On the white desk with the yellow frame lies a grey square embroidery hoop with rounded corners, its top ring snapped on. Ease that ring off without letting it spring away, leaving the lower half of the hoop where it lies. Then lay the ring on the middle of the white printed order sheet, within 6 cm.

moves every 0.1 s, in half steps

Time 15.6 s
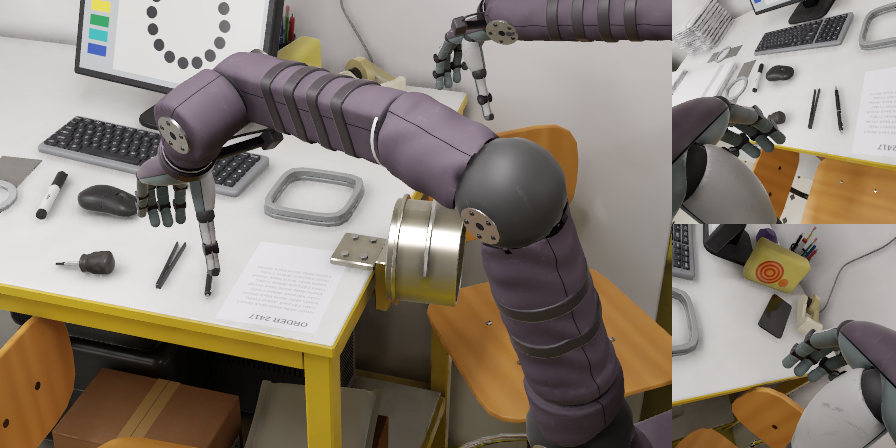C531 R547690651500600500455500589114t515476637i521609641m504609641r487610636l472611618e633634570 L452685543500600500545500411114t515524637i521391641m504391641r487390636l472389618e537625467

R502498498 L502498498
hold
Ri501500500r500488501l500497502
R504498500i502500500m501500500r501451491l498472508
Ri502500500m502500500r502429464l501433494 L504496500
Rm502500500r504441438l505425459
Ri501500500r502473452l506455439
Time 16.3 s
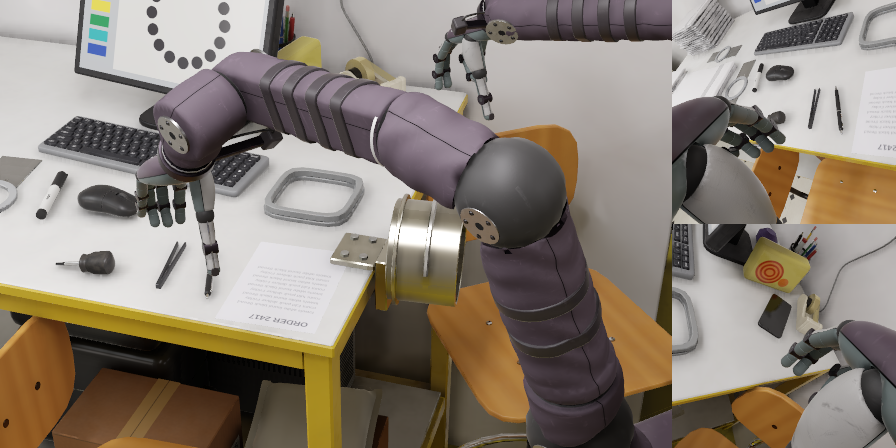C531 R547690652500600500455500589114t515475637i523609641m506609641r490537599l473542610e633634570 L452685543500600500545500411114t515524637i521391641m504391641r487390636l472389618e537625467

Rl504489455
Rr501499492l501503482
Rt500501500i500499500m500499500r500501494l501502495
R496502498500496502500t500511502i500488500m500488500r500501495
R484508498502490502500t500514502
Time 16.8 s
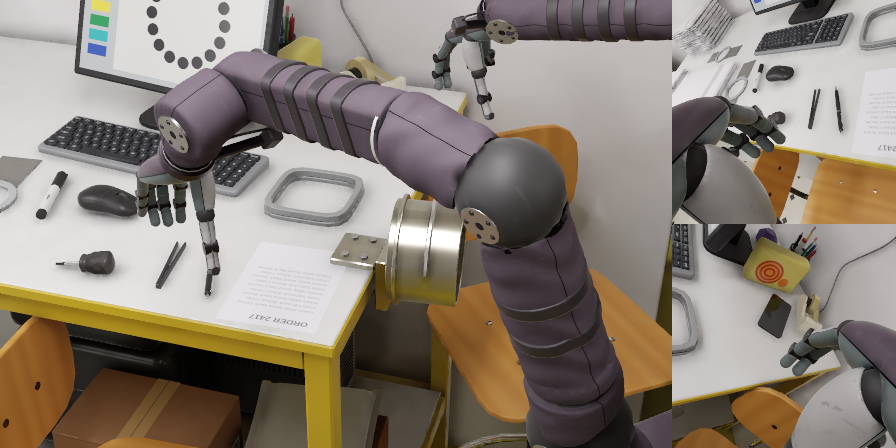C531 R547690652500600500455500589113t515477638i524605641m506606641r491532571l477532563e633634570 L452685543500600500545500411114t515524637i521391641m504391641r487390636l472389618e537625467

R466516497504478504500t500515502i500489500m500488500
R450526497504466504500i500489500m500488500
R436532499506458508500i500488500m500488500
R428536499506454508500i500489500m500488500
R424538499508452510500t500504498i500488500m500488500
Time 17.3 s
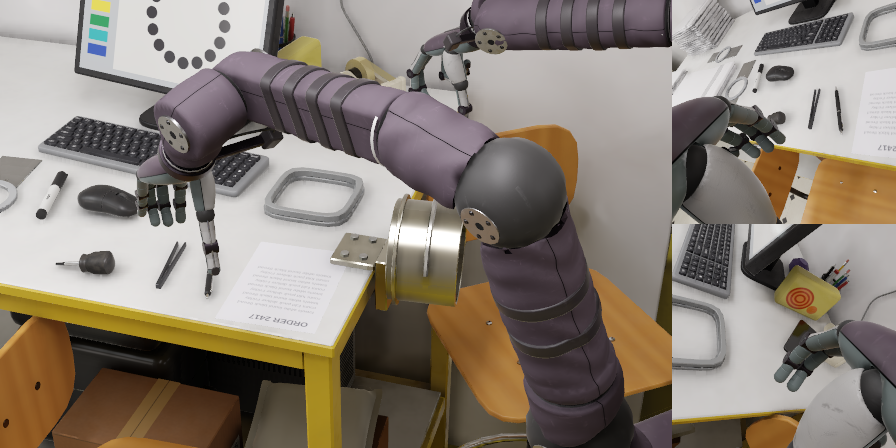C531 R538695651497600502439497579078t515494641i524587641m506587641r491532570l478532563e630637574 L452685543500600500545500411114t515524637i521391641m504391641r487390636l472389618e537625467

R422536499508450510500t500509499i500488500m500488500
R422542499508450510500t500511500i500488500m500488500
R420546501506450510500t500511500i500495500m500495500
R416560501506452508500t500510500i500496500m500496500
R412574501506456508500t500509500
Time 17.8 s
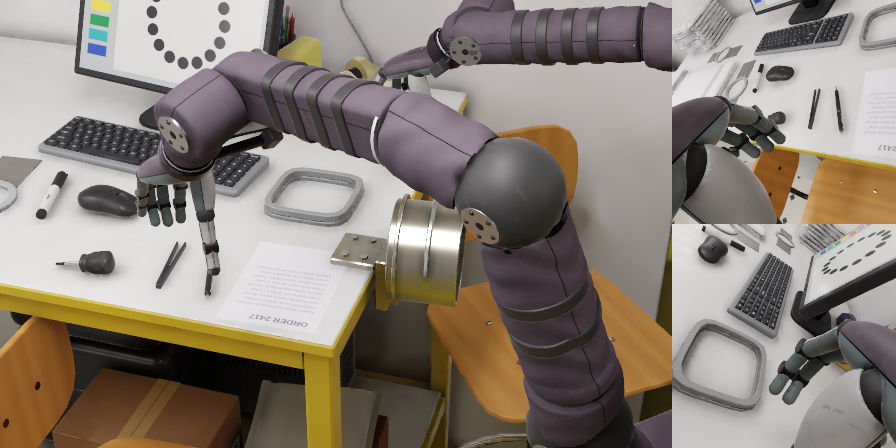C531 R520704652490599505414489551048t515508640i524571641m506571641r491532570l478532563e624647584 L452685543500600500545500411114t515524637i521391641m504391641r487390636l472389618e537625467

R414588499506462508500t500501500i500496499m500497499
R420596499504470506500t501513498i499491497m500491497r500500497l500500497
R434588499502480506500t500502500i500501500m501500500r500499500l500500499
R450574499502488504500t500508499i500498500m500498500r500500499
R470548500t499496501i501505502m500505502r500500502l500500502
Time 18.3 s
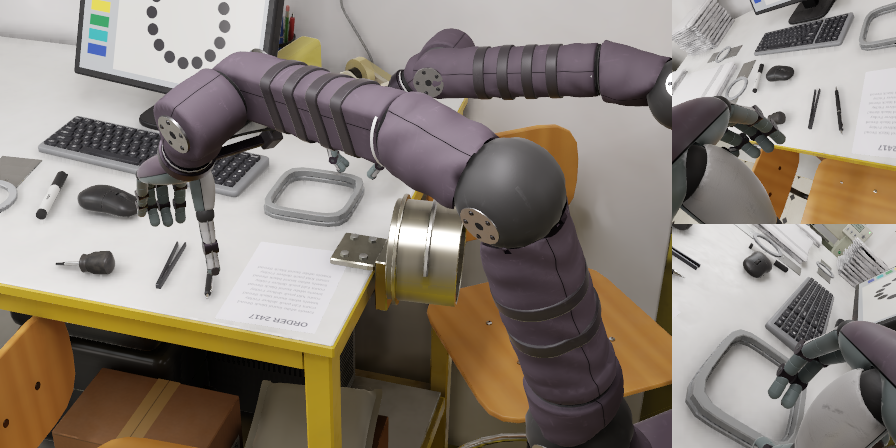C531 R504722652486599505406485532035t516517639i523567640m507567640r491532569l478532562e614663592 L452685543500600500545500411114t515524637i521391641m504391641r487390636l472389618e537625466

R486526500 L504498498
Rr500500501
Rm500501500
hold
hold
hold
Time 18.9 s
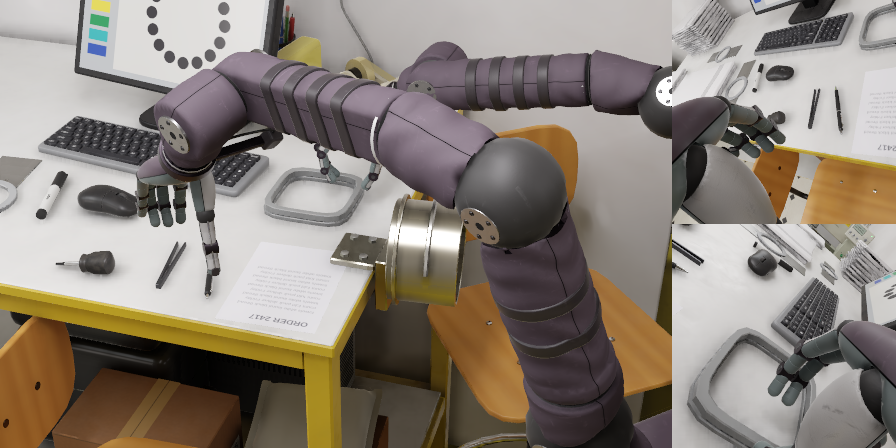C531 R502726652485599505406484531040t515514640i524569641m506569641r491532570l478532563e612665592 L452685543500600500545500411114t515524637i521391641m504391641r487390636l472389618e537625466

hold
R504496498
R506494498
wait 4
R502500498
R504506498
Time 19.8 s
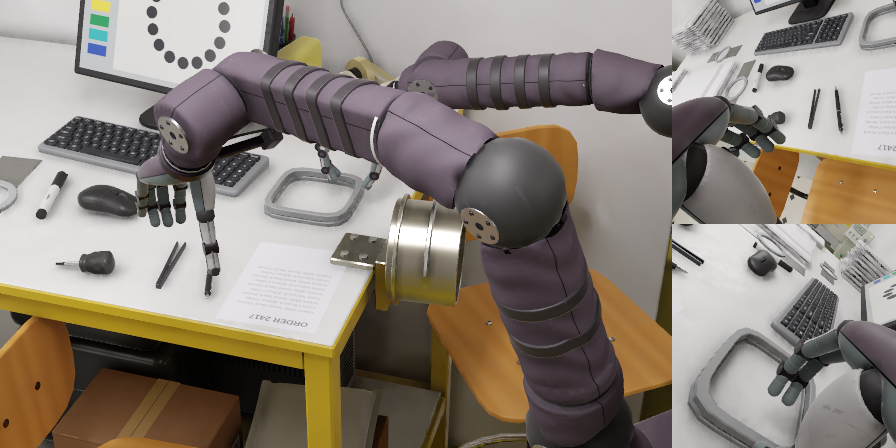C531 R502725652485599505406484531040t515514640i524569641m506569641r491532570l478532563e612665592 L452685543500600500545500411114t515524637i521391641m504391641r487390636l472389618e537625466

R504510498
R504514498
R504514500
R504514500
R504514500
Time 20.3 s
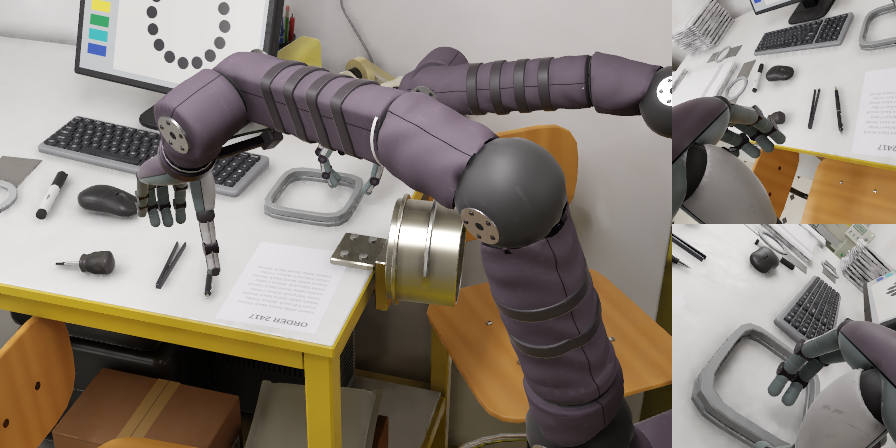C531 R502728652485599505406484531040t515514640i524569641m506569641r491532570l478532563e612665592 L452685543500600500545500411114t515524637i521391641m504391641r487390636l472389618e537625466

R502514498
R502514498
R502514498
R504514500
R504514500
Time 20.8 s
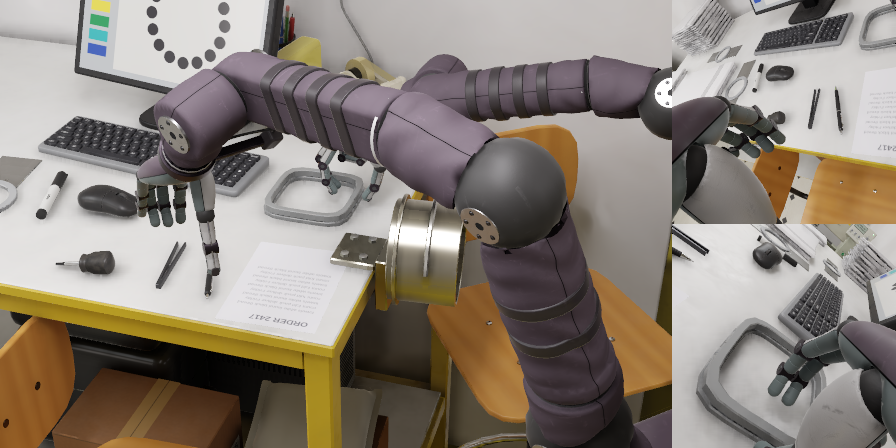C531 R502731652485599505406484531040t515514640i524569641m506569641r491532570l478532563e612666593 L452685543500600500545500411114t515524637i521391641m504391641r487390636l472389618e537625466

R504514500
R502512498
R502512498
R502512498
R502514498
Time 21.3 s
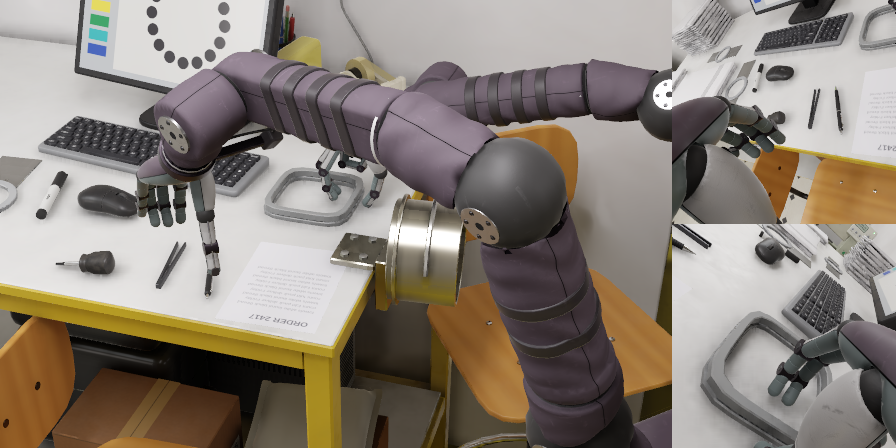C531 R502734652485599505406484531040t515514640i524569641m506569641r491532570l478532563e612667593 L452685543500600500545500411114t515524637i521391641m504391641r487390636l472389618e537625466

R502498498
hold
hold
hold
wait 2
R504500500t501504500i500495500m500496500
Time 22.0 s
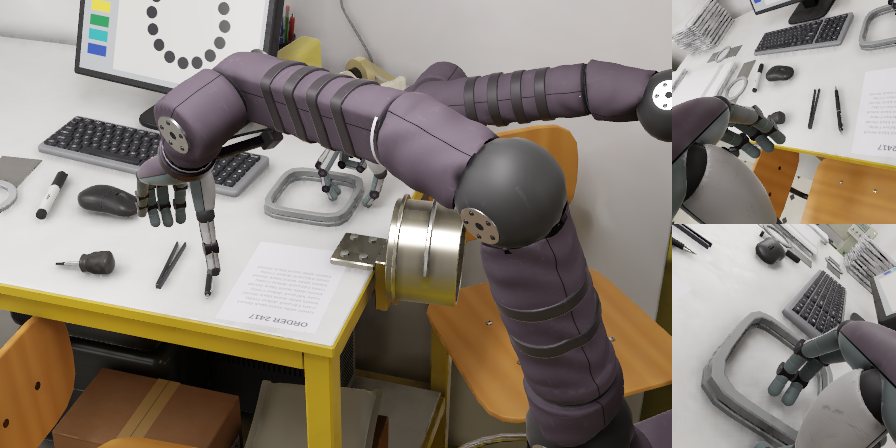C531 R502734652485599505406484531040t515514640i524569641m506569641r491532570l478532563e612667593 L452685543500600500545500411114t515524637i521391641m504391641r487390636l472389618e537625466

Rt500506500i500494500m500495500
R504502500500498500500i500494500m500495500
Rt500505500i500494500m500495500
Rt500504500i500494500m500495500
R502502500t500504500i500494500m500495500
